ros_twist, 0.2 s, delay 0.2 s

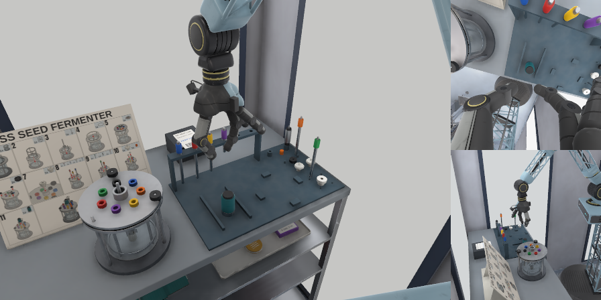R 640 201 242, -6 -2 -100, 56 -83 -2, 31, tips 0 -28 176, 30 125 157, 0 26 178, -30 125 157. Camera 2 285 690, 81 -12 -58, -16 -99 -1

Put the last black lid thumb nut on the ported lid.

twist: {linear: {x: 0.110, y: -0.210, z: -0.018}, angular: {x: -0.07, y: 0.05, z: 1.18}}
gripper: {position: 0.032}
thumb: {thumb_x: 0.000, thumb_y: 0.000, thumb_z: 0.000}
index: {index_x: 0.000, index_y: 0.000, index_z: 0.000}
middle: {middle_x: 0.000, middle_y: 0.000, middle_z: 0.000}
ring: {ring_x: 0.000, ring_y: 0.000, ring_z: 0.000}
